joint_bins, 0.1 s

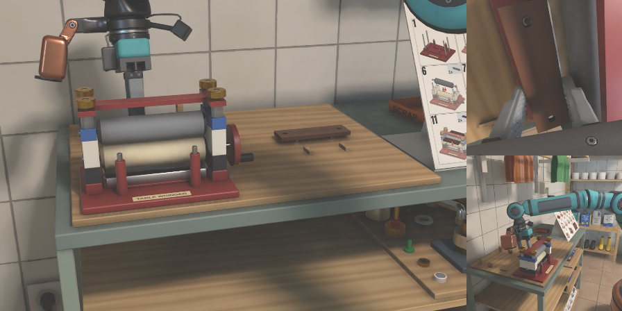R joints -27 32 66 7 93 -59, 818 415 868, -23 2 -97, -97 8 23, 42. Camera -105 592 1149, 88 -32 -35, -35 -94 -1

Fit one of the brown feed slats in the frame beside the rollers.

128 128 128 128 128 128 90
